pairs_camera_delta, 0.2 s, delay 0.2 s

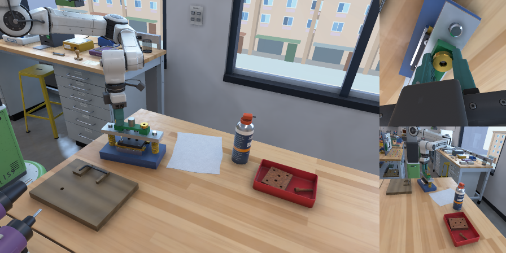R -265 -24 1018, -5 85 52, -40 -49 78, 29. Base. Camera 667, 4 -86 -51

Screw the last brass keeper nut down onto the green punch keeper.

position x=+0 y=+1 z=+0 rotation rx=-2.6 ry=+46.8 rz=+28.3 grip=-6 | base forward=+0 left=+0 turn_left=+0.0
